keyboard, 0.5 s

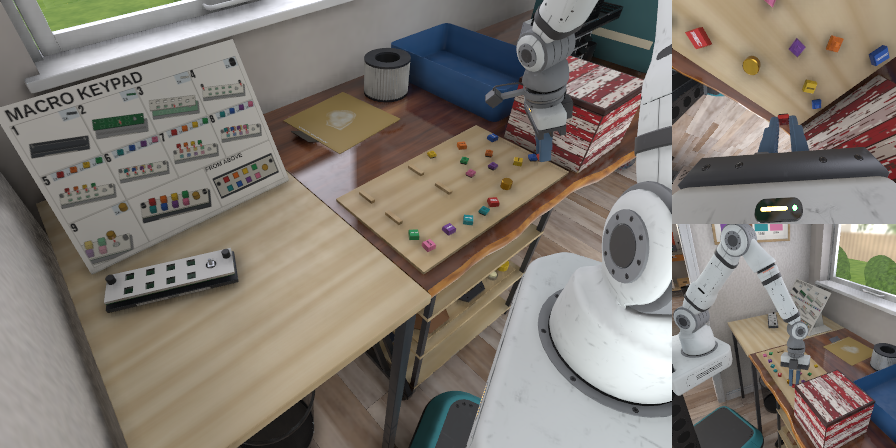R 401 506 713, 28 96 0, 8 -2 100, 14. Base. Camera 577, -3 70 72, 100 4 0

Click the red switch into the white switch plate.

> a100 r1 s35 e21 x14
